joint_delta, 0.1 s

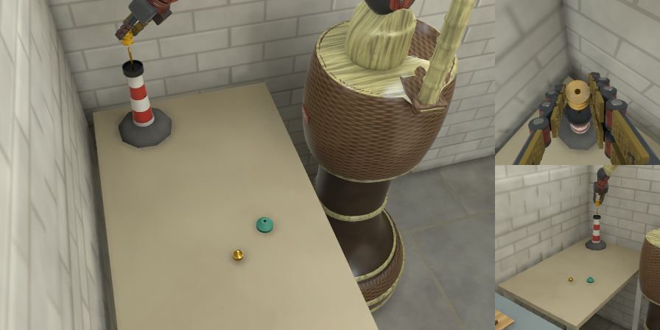R joints -1 4 33 102 -76 29 -69, 651 -124 352, 48 -47 -74, -70 -72 0, 28. Torso joints 321. Camera 575 983 1086, -13 -64 -76, -98 20 1

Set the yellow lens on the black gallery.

R500501504498495499505473
